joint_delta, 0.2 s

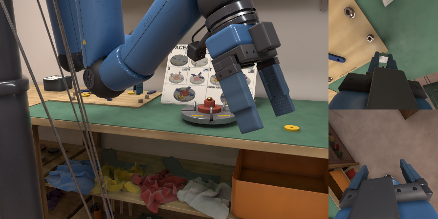R joints 72 -4 135 0 -104 0, 196 -576 224, 14 -43 -89, -95 -31 0, 94. L joints 21 -1 108 -1 -107 -23, 405 340 78, 0 1 -100, -4 -100 -1, 25. Torso joints 801. Base. Camera -117 -852 337, 46 85 -26, 88 -48 -1

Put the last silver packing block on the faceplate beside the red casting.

L398505491506503534475 B500500500
